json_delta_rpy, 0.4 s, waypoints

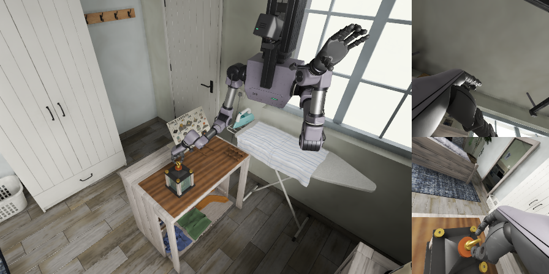R 477 -393 264, 0 0 -100, 62 -79 0, 13, tips 15 27 125, 22 65 126, 5 43 74, -11 40 65, -27 38 60. L 512 331 1127, 86 44 25, 36 -18 -92, 96, tips 15 12 123, 26 -105 124, 5 -106 125, -16 -106 122, -40 -102 103. Base. Camera 1307 370 1322, -67 -43 -61, -55 84 0

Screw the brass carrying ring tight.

{"right": {"position": {"x": -0.7, "y": -0.4, "z": 26.8}, "rotation": {"roll": 0.1, "pitch": 0.0, "yaw": -0.1}, "thumb": {"thumb_x": -0.6, "thumb_y": -1.4, "thumb_z": 0.0}, "index": {"index_x": 0.0, "index_y": 1.5, "index_z": 0.0}, "middle": {"middle_x": 0.0, "middle_y": 0.0, "middle_z": 0.1}, "ring": {"ring_x": 0.0, "ring_y": 0.0, "ring_z": -0.4}, "little": {"little_x": 0.0, "little_y": 0.0, "little_z": 0.1}}, "left": {"position": {"x": 0.1, "y": 0.0, "z": 0.0}}, "base": {"forward": 0.0, "left": 0.1, "turn_left": 0.0}}
